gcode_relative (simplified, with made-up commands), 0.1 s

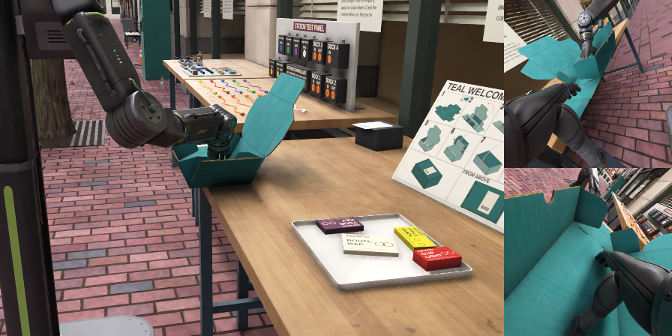R 399 -25 797, 1 2 -100, 16 99 2, 81, tips 12 -32 88, 17 110 90, 3 111 91, -11 111 87, -26 106 69. L 267 256 818, 8 -26 -96, -67 70 -25, 81, tips 13 31 89, 18 -110 90, 3 -111 90, -11 -111 87, -26 -106 69. Base. Camera 156 -1387 1236, 24 93 -29, 97 -25 1

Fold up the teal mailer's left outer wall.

T2 G91 G1 X-9.7 Y-4.8 Z-4.6 A-2.7 B-0.5 C2.9 S80.6
